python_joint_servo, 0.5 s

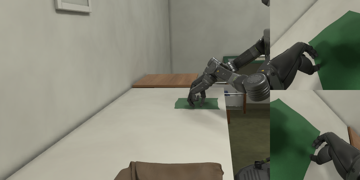R joints 55 20 -66 106 20 -92 65, 486 -22 801, 0 0 -100, 100 4 0, 26, tips 15 26 124, 23 67 125, 6 67 125, -9 40 66, -22 39 60. L joints 48 48 -57 118 29 -80 61, 477 198 801, 0 0 -100, -100 -4 0, 26, tips 15 -26 124, 23 -67 125, 6 -67 125, -10 -40 66, -21 -39 59. Torso joints 243. Base. Camera 360 1688 1227, 30 -93 -21, -95 -29 -7
right.servo_j([0.952, 0.352, -1.145, 1.858, 0.356, -1.597, 1.134])
right.gripper.move(0.026)
right.move_thumb(0.015, 0.026, 0.124)
right.move_index(0.023, 0.067, 0.125)
right.move_middle(0.006, 0.067, 0.125)
right.move_ring(-0.009, 0.040, 0.066)
right.move_little(-0.022, 0.039, 0.060)
left.servo_j([0.835, 0.843, -0.991, 2.065, 0.512, -1.405, 1.068])
left.gripper.move(0.026)
left.move_thumb(0.015, -0.026, 0.124)
left.move_index(0.023, -0.067, 0.125)
left.move_middle(0.006, -0.067, 0.125)
left.move_ring(-0.010, -0.040, 0.066)
left.move_little(-0.021, -0.039, 0.059)
torso.move(0.243)
base.move(0.000, 0.000, 0.000)

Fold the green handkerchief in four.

right.servo_j([0.944, 0.354, -1.149, 1.853, 0.349, -1.586, 1.135])
right.move_ring(-0.010, 0.040, 0.067)
left.servo_j([0.826, 0.841, -0.995, 2.058, 0.501, -1.394, 1.070])
left.move_middle(0.006, -0.068, 0.125)
